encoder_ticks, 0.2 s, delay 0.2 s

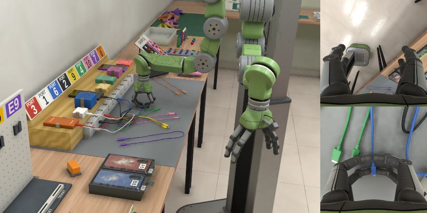R joints 33 -10 11 90 144 110 136, 342 -370 -1, 0 0 -100, 91 -42 0, 0, tips 18 -8 131, 18 6 131, -18 14 131, -18 -13 131. L joints 66 -16 81 49 118 150 -122, 249 578 255, 0 0 -100, 100 10 0, 126, tips 18 74 147, 18 -74 147, -18 -74 147, -18 74 147. Torso joints 833. Base. Camera 847 1561 893, -27 -87 -41, -96 28 3
2427,1935,2168,3068,3689,3299,3597,0,18,-8,131,18,6,131,-18,14,131,-18,-13,131,2800,1867,2967,2602,3394,3754,658,126,18,74,147,18,-74,147,-18,-74,147,-18,74,147,833,0,0,2048

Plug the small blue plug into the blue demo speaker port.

2426,1934,2166,3068,3692,3292,3603,0,18,8,119,18,-19,112,-18,-10,115,-18,10,115,2799,1866,2968,2602,3393,3755,658,126,18,74,147,18,-74,147,-18,-74,147,-18,74,147,832,0,0,2048
